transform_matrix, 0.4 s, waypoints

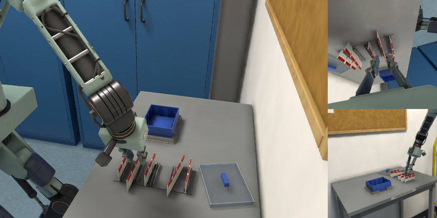R 519 -70 77, 4 47 -88, -100 9 0, 23. Base. Camera 677 -672 608, -12 85 -52, 99 15 2
matrix: -0.076 -0.996 0.041 0.519 -0.877 0.087 0.473 -0.070 -0.475 0.001 -0.880 0.077; gripper: 0.023
base: 0.000 0.000 0.000

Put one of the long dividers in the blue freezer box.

matrix: -0.072 -0.996 0.049 0.514 -0.879 0.087 0.470 -0.073 -0.472 -0.009 -0.881 0.064
